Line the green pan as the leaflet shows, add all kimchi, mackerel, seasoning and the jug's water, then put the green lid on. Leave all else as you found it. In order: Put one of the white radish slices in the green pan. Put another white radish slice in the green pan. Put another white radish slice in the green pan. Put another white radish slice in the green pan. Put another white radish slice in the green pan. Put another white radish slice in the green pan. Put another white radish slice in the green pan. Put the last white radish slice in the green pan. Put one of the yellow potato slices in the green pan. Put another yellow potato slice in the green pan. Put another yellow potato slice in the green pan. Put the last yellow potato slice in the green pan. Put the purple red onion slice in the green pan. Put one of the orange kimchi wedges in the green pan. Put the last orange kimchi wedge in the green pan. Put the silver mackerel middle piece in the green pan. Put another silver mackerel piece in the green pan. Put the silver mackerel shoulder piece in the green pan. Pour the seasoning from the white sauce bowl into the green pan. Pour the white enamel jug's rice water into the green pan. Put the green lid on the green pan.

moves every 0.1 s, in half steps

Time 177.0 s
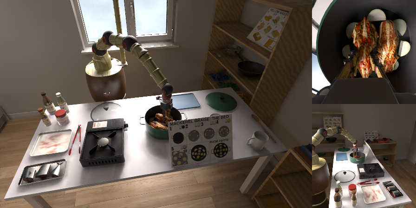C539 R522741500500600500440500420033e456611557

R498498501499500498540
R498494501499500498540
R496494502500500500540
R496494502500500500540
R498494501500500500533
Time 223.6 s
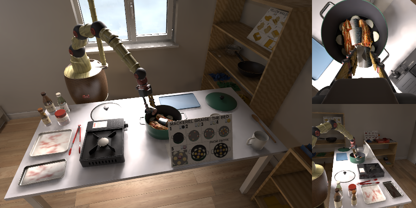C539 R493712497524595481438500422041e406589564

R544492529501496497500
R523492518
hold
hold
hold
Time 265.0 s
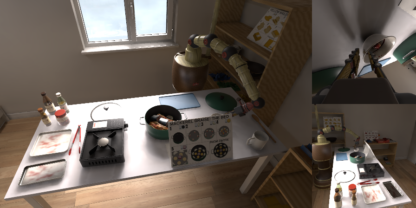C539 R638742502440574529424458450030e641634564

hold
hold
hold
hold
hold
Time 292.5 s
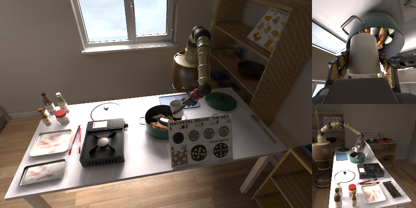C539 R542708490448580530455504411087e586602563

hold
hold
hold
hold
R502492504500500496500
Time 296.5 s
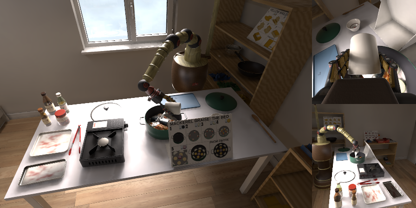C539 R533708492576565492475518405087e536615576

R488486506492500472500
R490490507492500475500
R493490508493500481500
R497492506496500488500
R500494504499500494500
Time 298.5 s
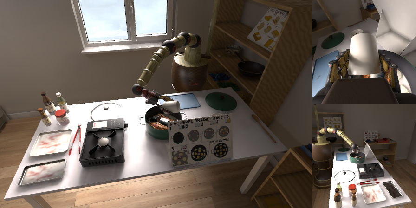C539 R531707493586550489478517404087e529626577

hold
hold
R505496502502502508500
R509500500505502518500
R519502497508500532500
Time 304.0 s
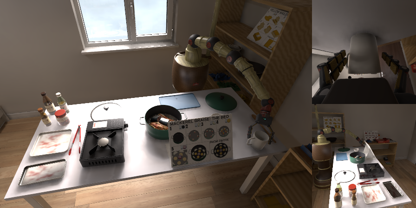C539 R680740441468563429591500458115e654644568

hold
hold
hold
hold
hold
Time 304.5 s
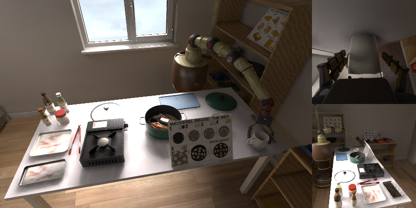C539 R680740441468563429591500458115e654644568

hold
hold
hold
hold
hold
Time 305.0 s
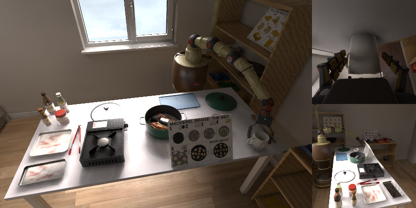C539 R680740441468563429591500458115e654644568

hold
hold
R498490510
R503484519
R508472529
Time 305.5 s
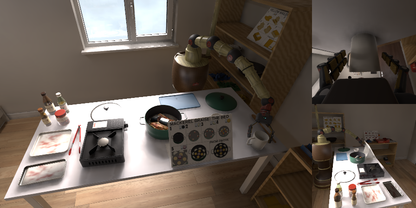C539 R681739443468563429591500458115e654642569

R511460539
R510448542
R509436538
R505424527
R500416522504502498460
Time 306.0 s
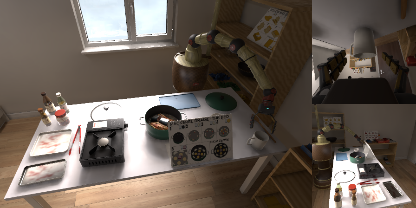C539 R684723452468563429591500459115e656623574

R489424535507506496460
R480440558511512494460
R473468586518516491500
R468488609523520488500
R464502622525522487460
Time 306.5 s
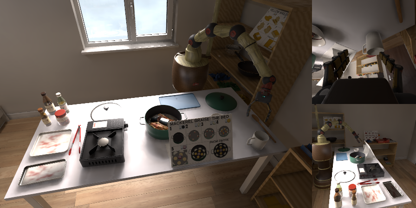C539 R679714473466574442585498448097e653601582

R463508625525522487464
R462510626527522486500
R463510625526524484500
R464512627525524483500
R464512627524524481500
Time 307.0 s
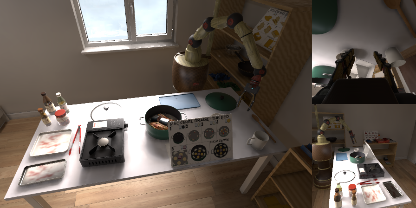C539 R670717507469589465573499432065e647584592

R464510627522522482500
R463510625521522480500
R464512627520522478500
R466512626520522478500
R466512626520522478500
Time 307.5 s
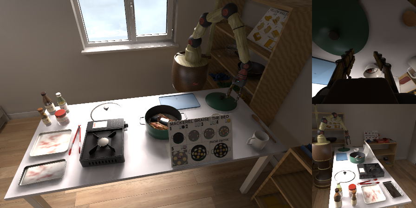C539 R661721541483597486558498418065e638570602

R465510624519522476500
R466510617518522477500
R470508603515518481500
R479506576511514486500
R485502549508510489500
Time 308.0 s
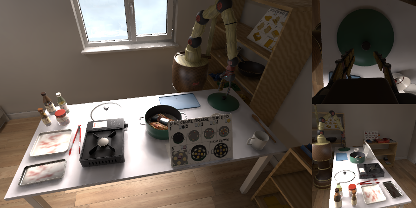C539 R654723567499600498543499410065e629562610

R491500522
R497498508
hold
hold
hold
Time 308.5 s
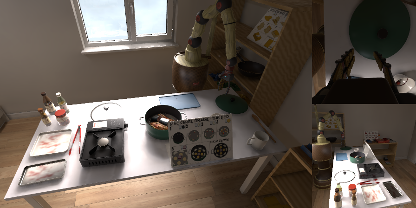C539 R654724568500600500542500409065e628562610

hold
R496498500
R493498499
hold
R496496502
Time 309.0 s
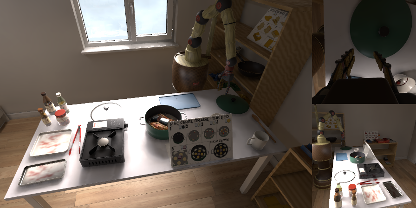C539 R653724568500600500542500409065e628562610

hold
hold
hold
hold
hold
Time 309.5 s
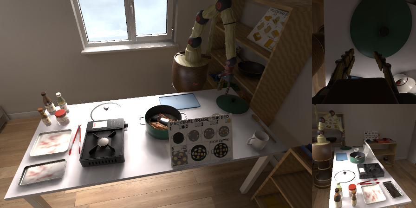C539 R653724568500600500542500409065e628562610

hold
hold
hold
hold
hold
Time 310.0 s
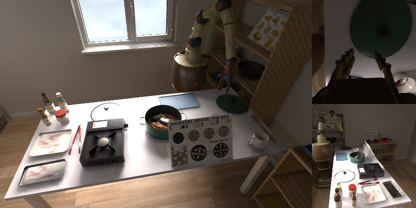C539 R653724568500600500542500409065e628562610

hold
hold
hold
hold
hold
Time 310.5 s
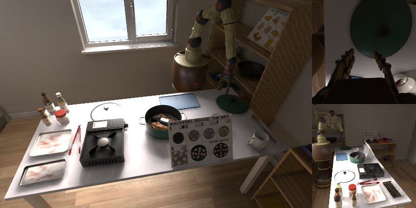C539 R653724568500600500542500409065e628562610

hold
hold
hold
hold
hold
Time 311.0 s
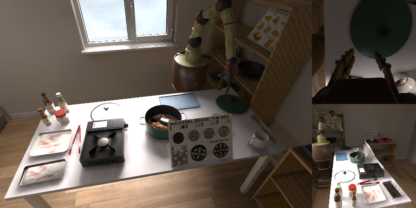C539 R653724568500600500542500409065e628562610

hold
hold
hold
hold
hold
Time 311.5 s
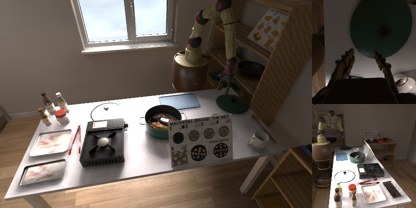C539 R653724568500600500542500409065e628562610

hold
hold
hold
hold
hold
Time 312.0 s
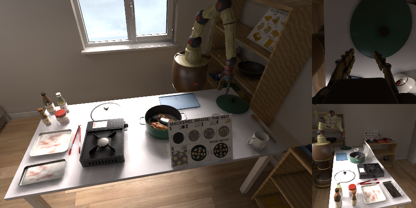C539 R653724568500600500542500409065e628562610

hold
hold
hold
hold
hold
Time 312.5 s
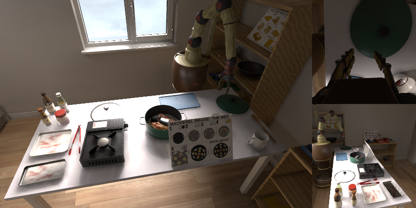C539 R653724568500600500542500409065e628562610

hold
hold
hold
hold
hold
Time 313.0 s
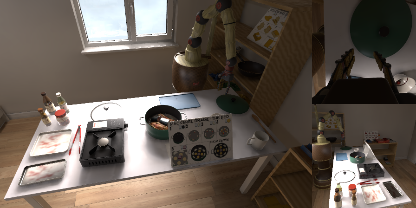C539 R653724568500600500542500409065e628562610

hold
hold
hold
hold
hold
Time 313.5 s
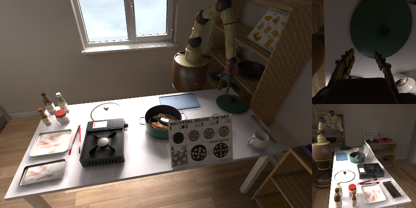C539 R653724568500600500542500409065e628562610

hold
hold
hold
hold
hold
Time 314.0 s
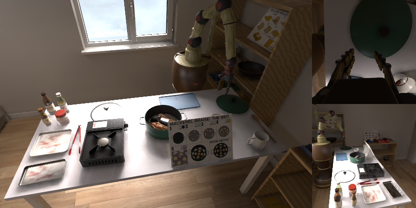C539 R653724568500600500542500409065e628562610

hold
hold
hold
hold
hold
